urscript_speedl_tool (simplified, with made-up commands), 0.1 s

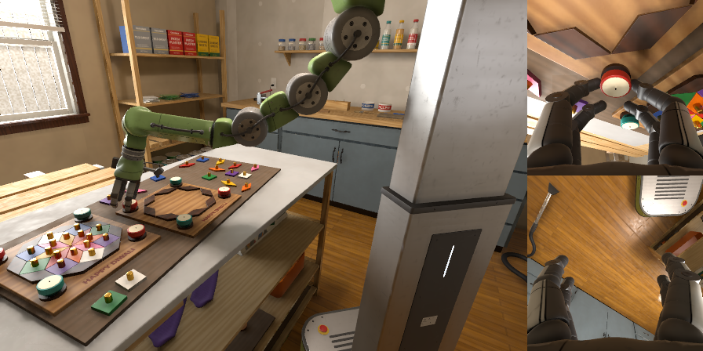R 773 294 1108, 0 100 0, -98 0 -20, 126, tips 18 -74 147, 18 74 147, -18 74 147, -18 -74 147. L -418 394 744, -31 95 -6, 19 0 -98, 37, tips 18 27 147, 18 -26 146, -18 -20 145, -18 21 145. Base. Camera 442, 1 37 93, 100 -2 0

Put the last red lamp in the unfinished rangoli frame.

right: speedl(in_tool([0.000, 0.000, 0.000, 0.00, 0.00, 0.00]), a=5)
right: rq_move(0)
right: set_thumb([0.000, 0.000, 0.000])
right: set_index([0.000, 0.000, 0.000])
right: set_middle([0.000, 0.000, 0.000])
right: set_ring([0.000, 0.000, 0.000])
left: speedl(in_tool([0.000, 0.000, 0.000, 0.00, 0.00, 0.00]), a=5)
left: rq_move(211)
left: set_thumb([0.000, 0.054, 0.022])
left: set_index([0.000, -0.080, 0.031])
left: set_middle([0.000, -0.035, 0.017])
left: set_ring([0.000, 0.049, 0.018])
set_base([0.000, 0.000, 0.00])
